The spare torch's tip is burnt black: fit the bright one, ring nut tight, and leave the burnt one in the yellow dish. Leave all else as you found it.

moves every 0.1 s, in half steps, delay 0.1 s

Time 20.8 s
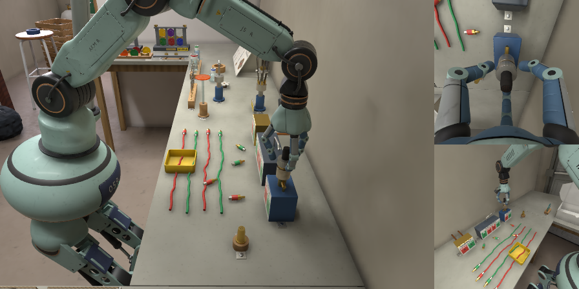C531 R542609415500600500578500438049t500468646i528517647m471517647e464515434

R500500500500606500500
R500500500500608500500
R500500500500608500500
R500500500500608500500
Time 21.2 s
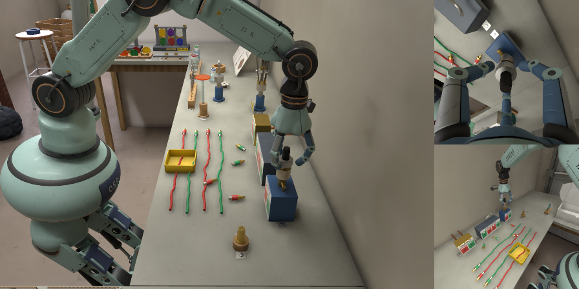C531 R542609415499600500508500400049t500468646i528517647m471517647e465515434

R500500500500606500500
R500500500500606500500
R500500500500606500500
R500500500500606500500
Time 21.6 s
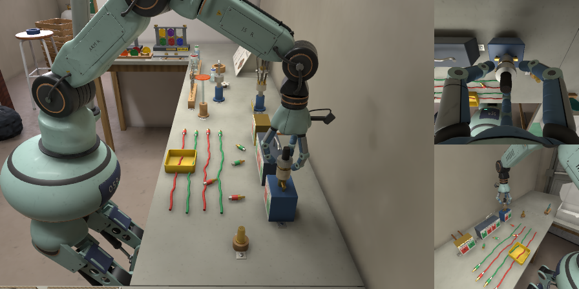C531 R542609415499600500433500426049t500468646i528517647m471517647e465515434

R500500500500606500500
R500500500500606500500
R500500500500600500500
R500500500498562500500
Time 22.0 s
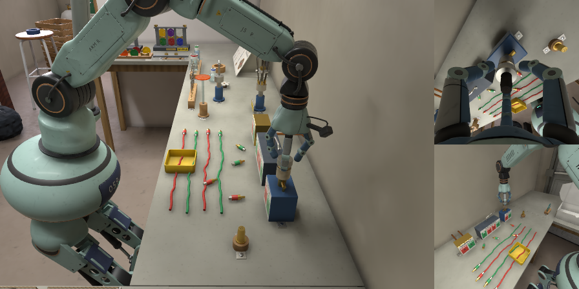C531 R542609415500600501400500495049t500468646i528517647m471517647e465515434

hold
R500500502500504500500
R500500500
hold
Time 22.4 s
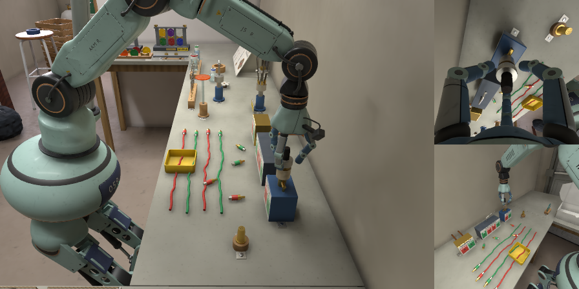C531 R542609415500600500400500505049t500468646i528517647m471517647e465515434

Rt500504501i496497500m505497500
hold
Rt500504500i496497500m505497500
Rt500506500i495497500m505497500
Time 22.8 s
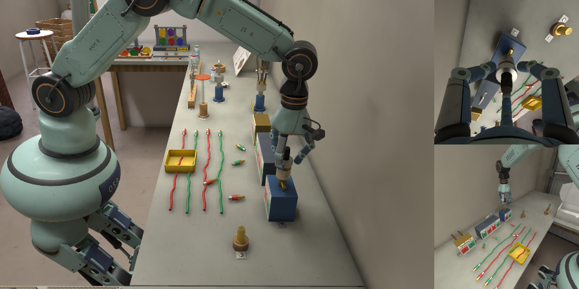C531 R542609415500600500400500504040t500471647i525514647m476514647e465515434

Rt500509497i490494496m510494496
Rt500518492i478487488m523487488
R500500500500492500500t500519490i475486485m526485484
R500498500500452500500t500512495i484491492m518490491
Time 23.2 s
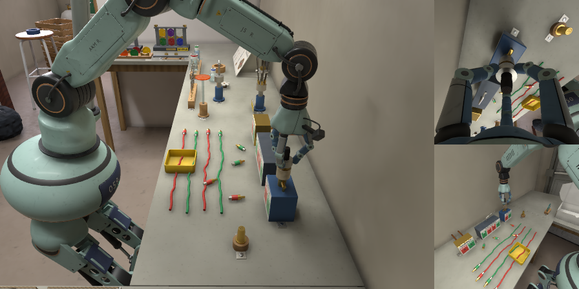C531 R542609415500600500400500502031t500477645i520512645m479512646e465515434

R500498500500412500500t500509496i487492494m515491493
R500498500500394500500t500511496i486492493m517491492
R500498500500392500500t500514494i483490491m520489490
R500498500500390500500t500517492i479488488m523487487
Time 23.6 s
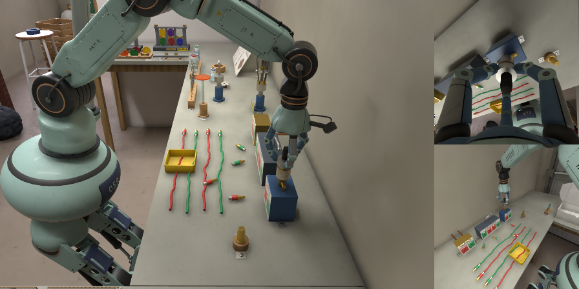C531 R542609415500600500425500434031t500476646i520511645m479512646e465515434

R500498500500390500500t500519491i477487486m526486485
R500498498500390500500t500518491i478487487m525486485
R500498498500388500500
R500498498500390500500
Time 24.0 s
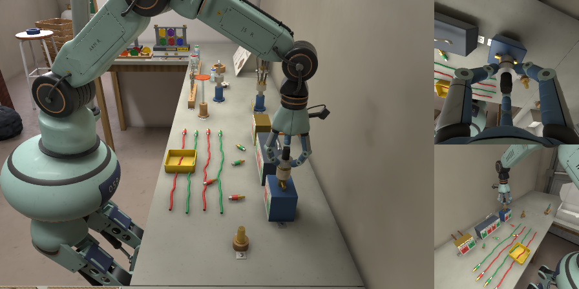C531 R542609415500600500499500400030t500476645i520511645m479512646e465515434

R500498498500390500500
R500498498500390500500t500519491i477487486m526486485
R500498498500390500500t500520490i476487485m526486484
R500498498500390500500i475487485
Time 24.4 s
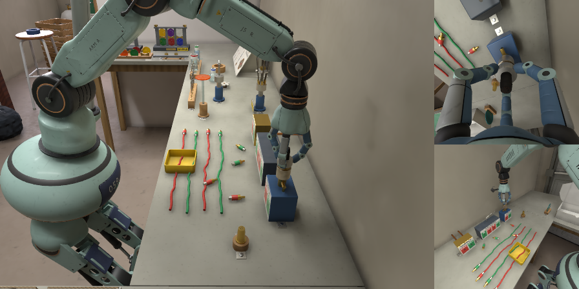C531 R542609415500600500573500432030t500476645i520510645m479512646e464515434

R500498498500390500500
R500498498500390500500
R500498498500390500500
R502498496500390500500
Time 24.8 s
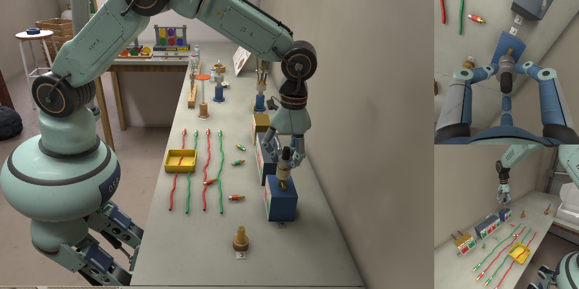C531 R542609415500600500600500510030t500477645i520511645m480512646e464515434

R502498496500390500500
R502498498500390500500
R502500498500390498500t500521490i474487484m526484484
R502500498500388498500m526484483
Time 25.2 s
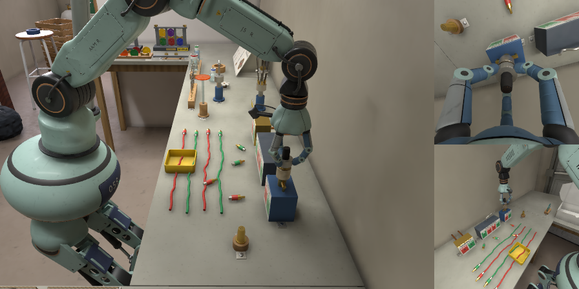C531 R542609415500600500559500580030t500477645i520511645m480512645e464515434

R502498498500390500500i473486484
R502500498500390500500t500520490
R502500498500390498500
R502498498500388498500i474486485m526484484
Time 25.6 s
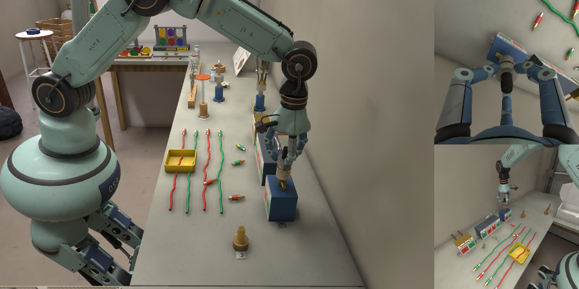C531 R542609415500600500480500598030t500477645i520511645m480512645e464515434

R502500498500390500500
R502500500500390500500
R502500500500398498500
R502500500500438498500
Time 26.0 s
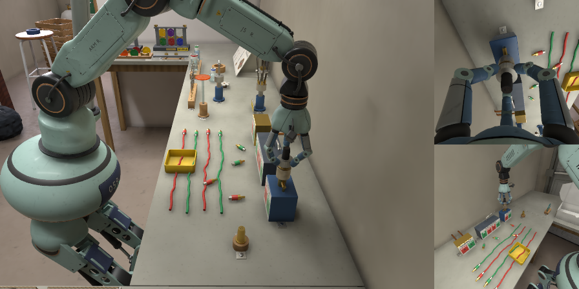C531 R542609415500600500415500553030t500477645i520512645m479512646e464515434

hold
R502500500500496500500
hold
hold
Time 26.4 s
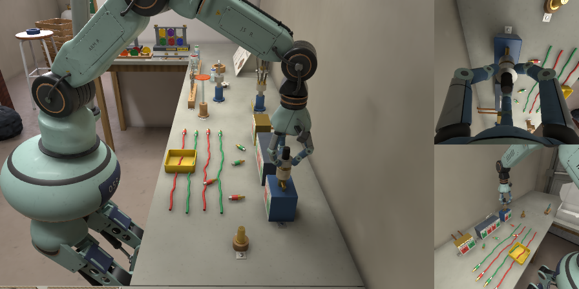C531 R542609415500600500410500544030t500477645i520512645m479512646e464515434

R502498500500506500500t500515494i480489490m520487489
R502498500500512500500t500505498i493496497m507495497
R502498500500522500500t500499500i501501500m499500500
R500498500500536500500t500497500i502502500m497501500
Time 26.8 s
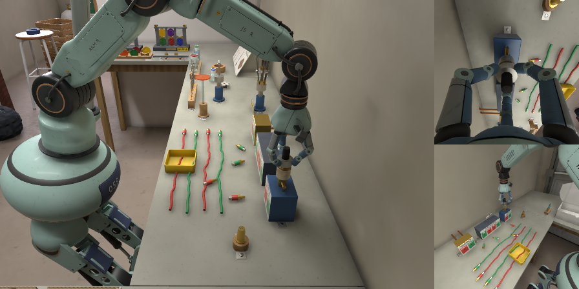C531 R542609415500600500414500552033t500476645i522512646m479514646e465515434

R500498500500566500500t500495500i503502500m496501500
R500500500500594500500t500492501i506504500m494502500
R500500500500606500500t500494501
R500500500500604500500i504502501
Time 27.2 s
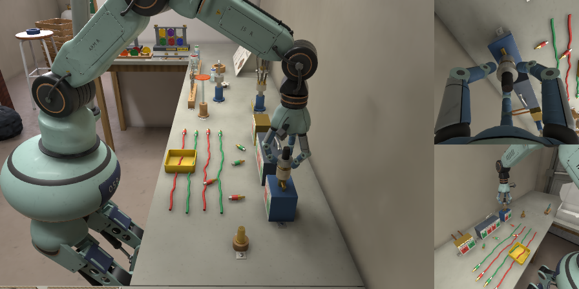C531 R542609415500600500462500592046t500469646i527515646m473516646e464515434

R500500500500606500500
R500500500500606500500t500499500
R500500500500606500500
R500500500500608500500
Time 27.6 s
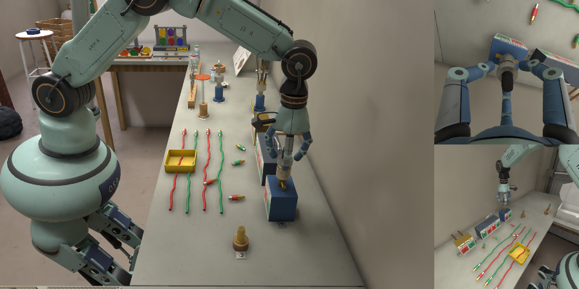C531 R542609415500600500541500591049t500467646i529516647m472516646e464514434

R500500500500606500500
R500500500500606500500
R500500500500606500500
R500500500502606500500
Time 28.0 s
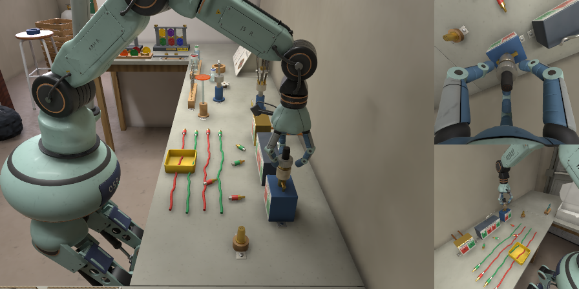C531 R542609415500600499594500534049t500467646i529516647m472516646e464514434

R500500500502606500500
R500500498500606500500
R500500500500606500500
R500500500500608500500
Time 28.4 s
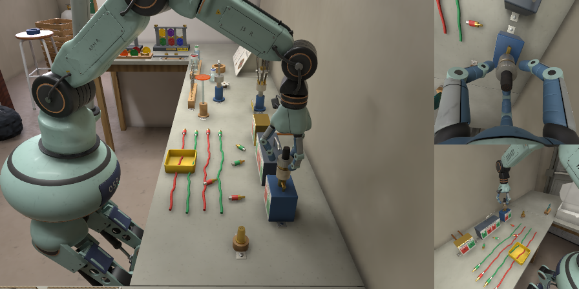C531 R542609415500600500589500455049t500467646i529516647m472516646e464515434

R500500500500608500500
R500500500500604500500
R500500500500606500500
R500500500500608500500
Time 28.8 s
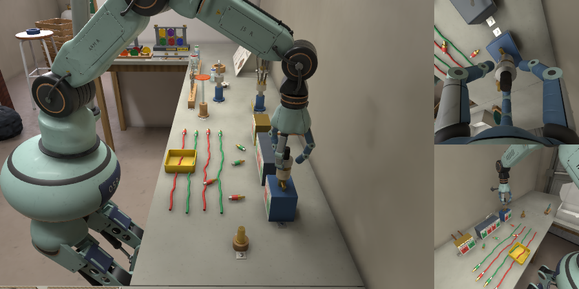C531 R542609415500600500529500404049t500467646i529516647m472516646e464515434

R500500500500608500500
R500500500500606500500
R500500500500606500500
R500500500500604500500
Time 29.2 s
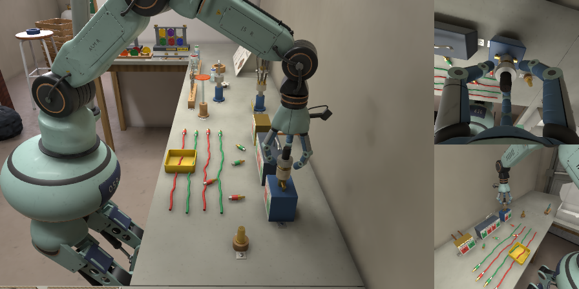C531 R542609415500600500451500413049t500467646i529516647m472516646e464515434

R500500500500608500500
R500500500500606500500
R500500500500606500500
R500500500500598500500
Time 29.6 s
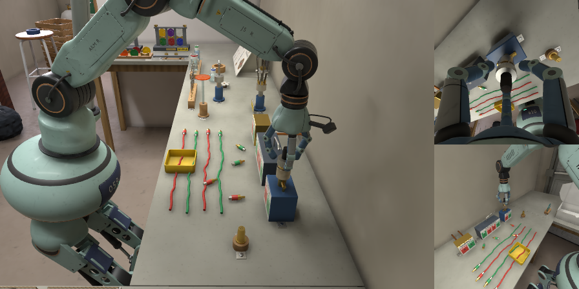C531 R542609415500600500403500477049t500467646i529516647m472516646e464515434

R500500500500562500500
hold
hold
hold
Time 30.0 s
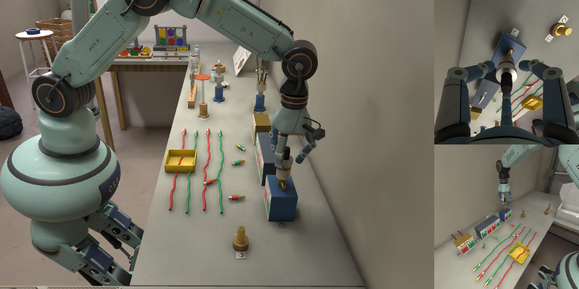C531 R542609415500600500400500504049t500467646i529516647m472516646e464515434

R500500500500500500500t500504500i495498500m504498500
hold
Rt500504500i495498500m504498500
Rt500504500i495497500m504498500
Rt500504500m504498500
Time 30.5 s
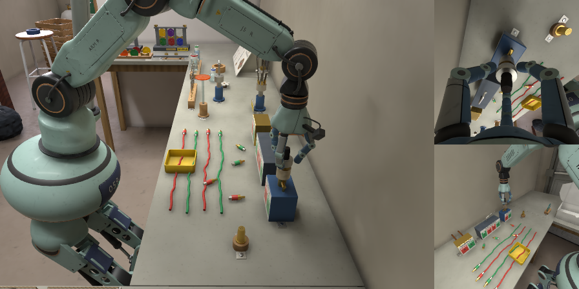C531 R542609415500600500400500504039t500472646i523514647m476514646e464515434

Rt500504500m503498500
Rt500505498i491495496m509495496
Rt500512494i482489490m518489490
Rt500513494i481489489m519489490
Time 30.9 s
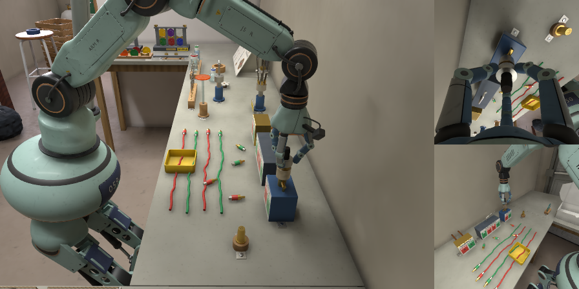C531 R542609415500600500400500504032t500476645i520512646m478512646e464515434

Ri483490491m518490491
R502498500500474500500t500514494i480489489m521489489
R502498500500430500500t500515493i479488488m522488488
R500498500500402498500t500517492i476486486m525487486
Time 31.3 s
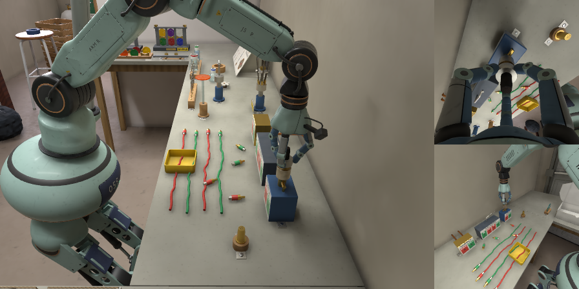C531 R542609415499600500402499480031t500477645i519512645m478512645e465515434

R500498500500392498500t500519490i474484483m528486483
R500498500500390500500t500522489i472483481m530485481
R500498500500388500500m530486482
R500496500500390500500i473483482
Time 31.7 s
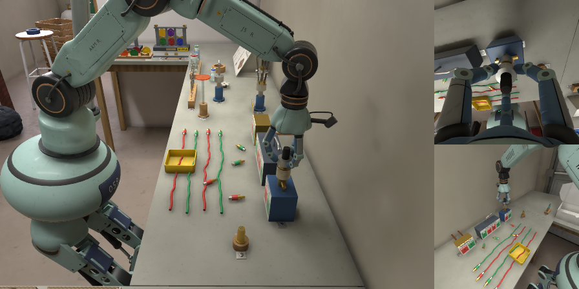C531 R542609415500600500449500414030t500477645i519511645m478511645e465515434

R500496500500390500500
R500498498500392500500
R500498498502390500500t500521489m529486483
R500498498502390500500
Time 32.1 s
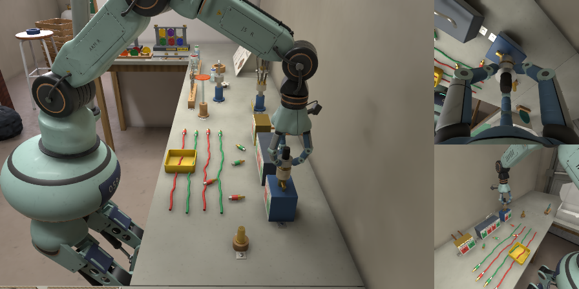C531 R542609415500600500529500404030t500476645i519511645m479511645e465515434

R500498498500388500500
R500498498500390500500
R500498498500392500500
R500498498500390500500
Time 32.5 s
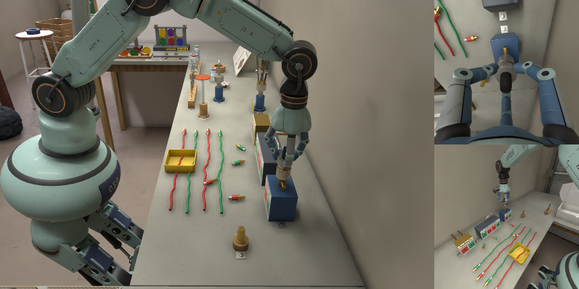C531 R542609415500600499591500459030t500476645i520510645m480511645e464515434

R500498498500390500500
R500498498500390502500
R500498498500390502500
R500498496500390500500
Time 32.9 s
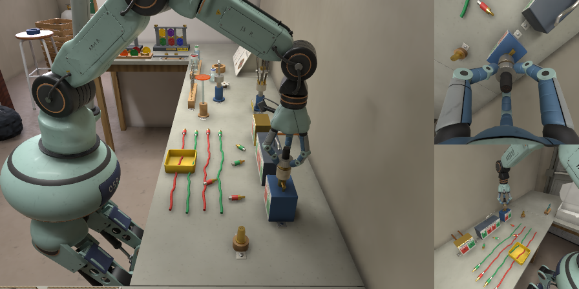C531 R542609415500600500592500540030t500476645i520510645m480511645e464515434

R500498496500392500500t500522488i471486482m527486484
R500498498500390500500
R502498498500390500500
R502498498498392500500t500523488i470484480m528485482
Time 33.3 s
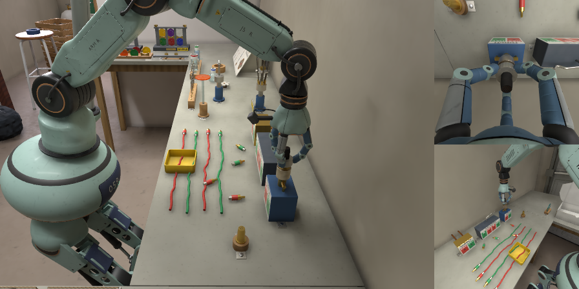C531 R542609415500600501532499595030t500477645i520511645m480512645e464515434

R502498498498390500500
R502498498500388500500t500523488i469483479m529484481
R502498498500392500500
R502498498498390498500
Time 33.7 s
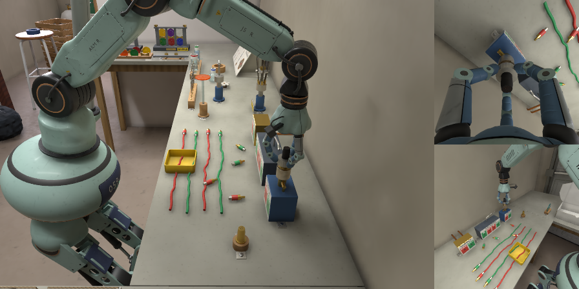C531 R542609415499600501451499587030t500477645i520511645m480512645e465515434

R502498498498390498500
R502498498500414498500
R502498498500460500500
hold
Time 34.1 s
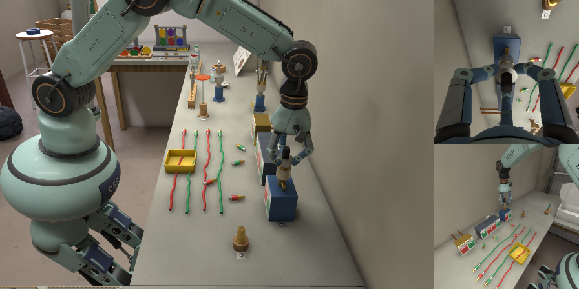C531 R542609415499600500411499545030t500477645i520512645m479512645e465515434

hold
R502498500500504498500t500517492i477486486m523488487
R502496500500510498500t500506498i491495497m508496497
R502496500500522498500t500499500i500501500m499500500
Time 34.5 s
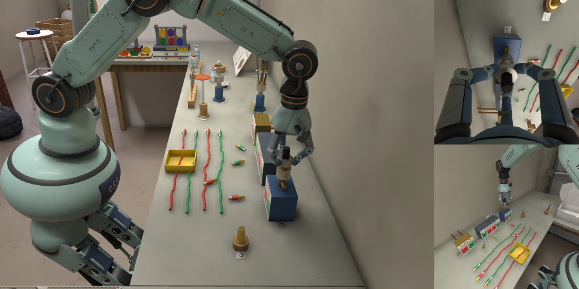C531 R542609415500600500412499547031t500477645i520512646m479512645e465515434

R502498500500538500500t500497500i502502500m497501500
R500498500500566500500t500495500i503502500m496501500
R500500500500594500500t500493501i506504500m494502501
R500500500500604500500i507504500m495502501
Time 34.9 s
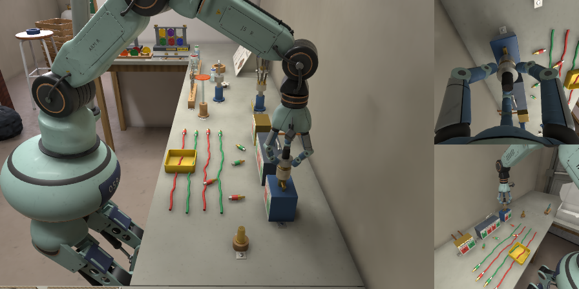C531 R542608415500600500443500582041t500471645i525514646m475514646e464515434

R500500500500606500500i504503500
R500500500500606500500i501501500
R500500500500608500500t500499500
R500500500500606500500m500501500
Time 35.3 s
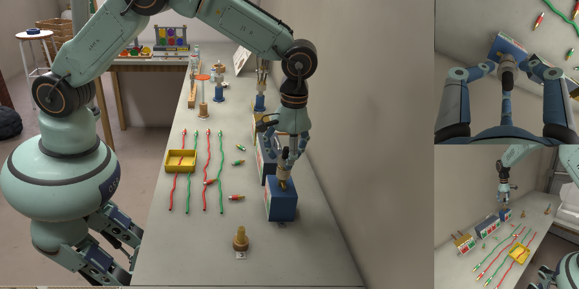C531 R542608415500600500521500598048t500468646i528517646m472516646e464514434

R500500500500606500500
R500500500500608500500
R500500500500608500500
R500500500500606500500
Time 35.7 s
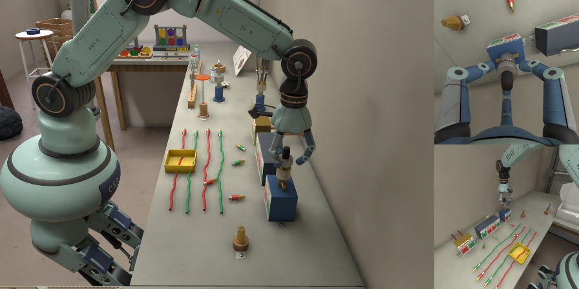C531 R542608415500600500585500553049t500468646i528517646m472517647e464514434

R500500500502608500500
R500500500502608500500
R500500500500606500500
R500500500500606500500
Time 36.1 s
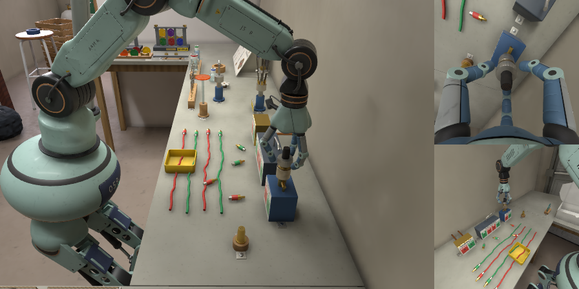C531 R542608415500600500596500474049t500468646i528517646m472517647e464514434

R500500500500606500500
R500500500500606500500
R500500500500606500500
R500500500500604500500
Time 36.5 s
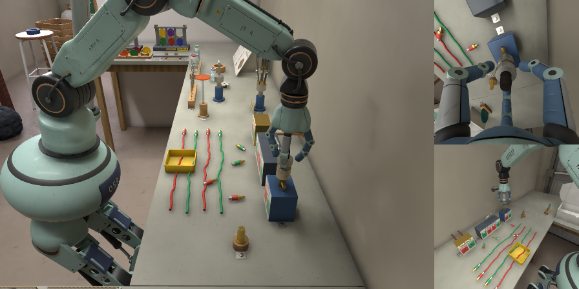C531 R542608415500600500548500412049t500468646i528517646m472517647e464514434

R500500500500608500500
R500500500500608500500
R500500500500606500500
R500500500500604500500
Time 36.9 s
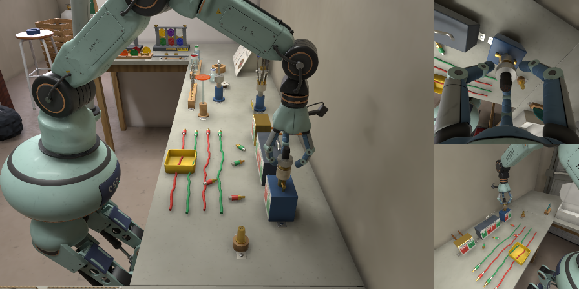C531 R542608415500600500469500405049t500468646i528517646m472517647e464515434

R500500500500606500500
R498500500500608500500
R498500500500608500500
R500500500500606500500
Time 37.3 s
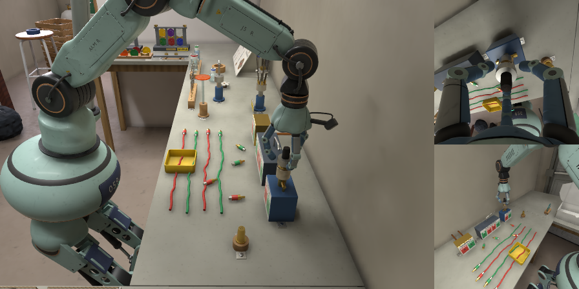C531 R542608415500600500410500457049t500468646i528517646m472517647e464515434

R502500500500598500500
R500500500500562500500
R500500500500522500500
R500500500
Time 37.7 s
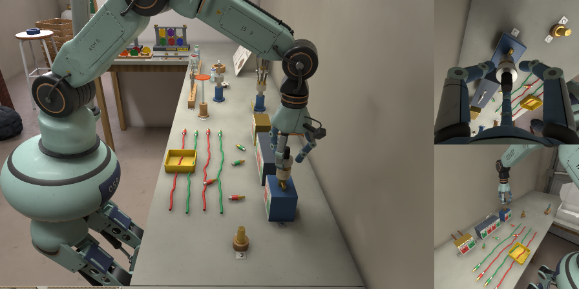C531 R542608415500600500400500504049t500468646i528517646m472517647e464515434

hold
Rt500504500i497498500m504497500
hold
Ri497498500m504497500
Rt500504500i497498500m504498500
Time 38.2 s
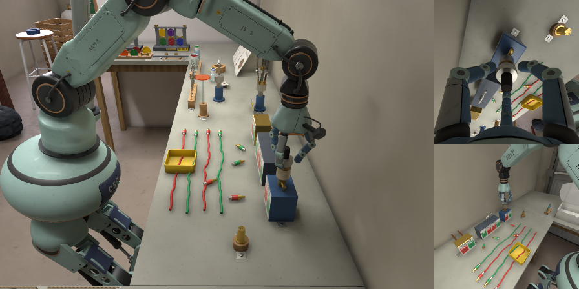C531 R542608415500600500400500503041t500471646i526515646m475514647e464515434

Ri497498500m504498500
Rt500503501i497498501
Rt500499500i500499500m501499499
Rt500506497i491495496m511494495
Rt500513494i483490491m519489490
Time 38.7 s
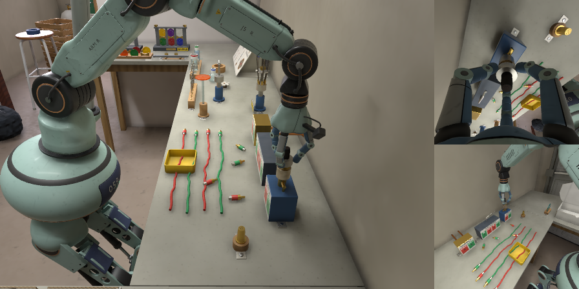C531 R542608415500600500400500503036t500474646i523513646m477513647e464515434

Rt500513495i483491492m519489491
R500498500500494500500t500517493i478488488m525486486
R500498500500454500500i478488487m525486485
R500498500500412500500i479488488m525486486
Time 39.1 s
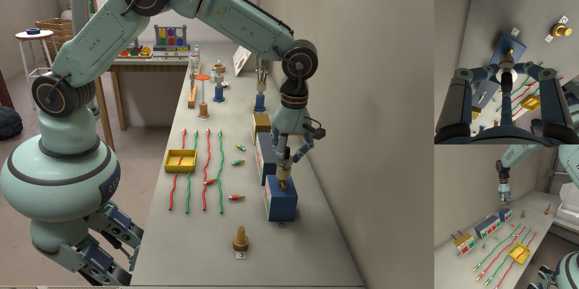C531 R542608415500600500400500497030t500477645i520511645m479512646e464515434

R500498500500394500500t500515493i480489489m524487487
R500498498500390498500i479489488m525487486
R500498498500390498500t500518491i476487486m527486484
R500498498500390500500t500520490i474486484m529484482
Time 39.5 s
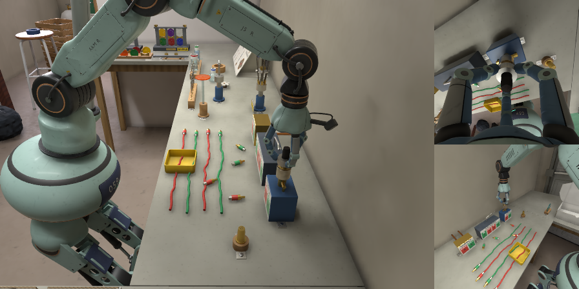C531 R542608415500600500432500426030t500477645i520511645m479511646e464514434

R500498498500390500500t500521489i473486483m530484480
R500498498500390500500i474486484m530484481
R500498498500388500500m530485481
R500498498500390498500
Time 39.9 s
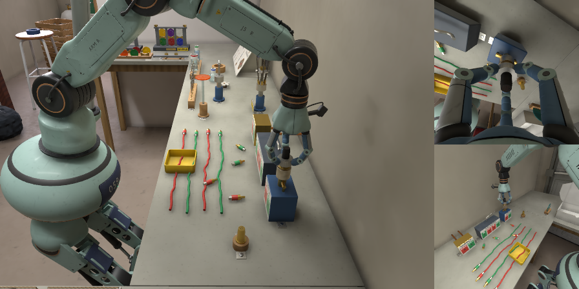C531 R542608415500600500510500400030t500477645i520511645m479511646e465515434

R500498498500392498500
R500498498498390500500
R502500498498388500500
R502500496500390500500
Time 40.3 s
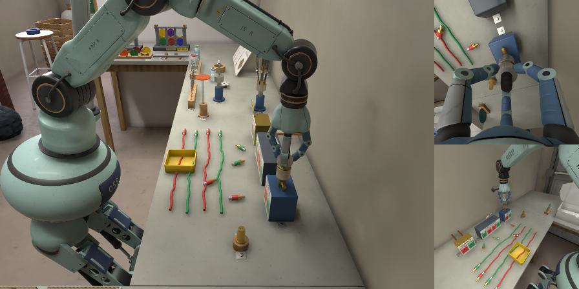C531 R542608416500600500580500440030t500477645i520511645m479511645e464515434

R502498496500390500500
R502500498500390500500
R502500498500390498500
R502500498500390498500i472487483
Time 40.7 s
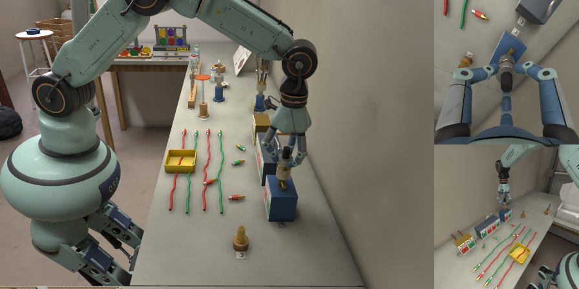C531 R542608415500600500598500520030t500477645i521511645m480511645e464514434

R502500498500390500500
R502500498500390500500m530484481
R502500498500392500500
R502500498500390500500t500521489i472486482
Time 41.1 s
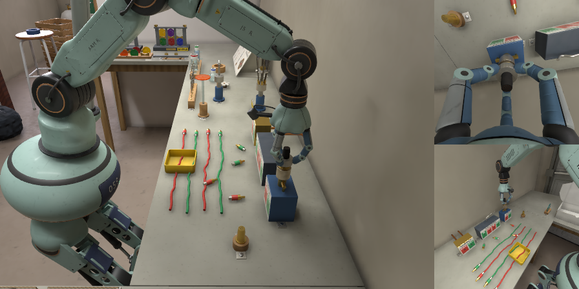C531 R542608415500600500551500586030t500477645i520511645m480512645e464514434

R502500498500388500500
R502500500500388500500
R502500500500390500500i471485482m531483480
R502500500500390500500
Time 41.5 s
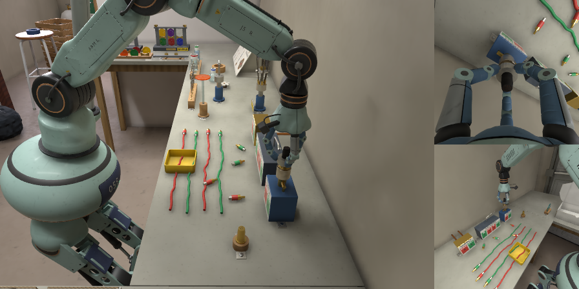C531 R542608415500600500470500595030t500478644i520511645m480512645e464514434

R502500500500390500500
R502500500500398500500
R500500500500434500500
hold
